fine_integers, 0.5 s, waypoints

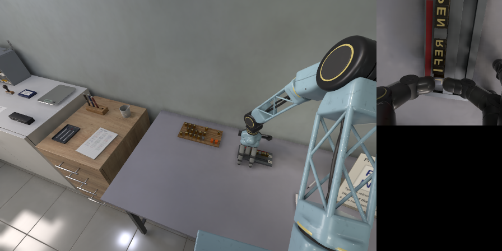R 715 51 785, 12 -8 -99, -99 6 -12, 10, tips 0 -19 158, 30 95 176, 0 15 160, -30 95 176. Camera 18 223 1645, 67 17 -72, 25 -97 0
71526,5131,78541,-21190,22609,-2146,1027,0,-1852,15805,3034,9453,17626,0,1506,16031,-3034,9496,17630

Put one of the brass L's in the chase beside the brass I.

71746,4922,78064,-21372,22792,-1184,0,0,-1358,15497,3034,9423,17640,0,762,15607,-3034,9486,17637
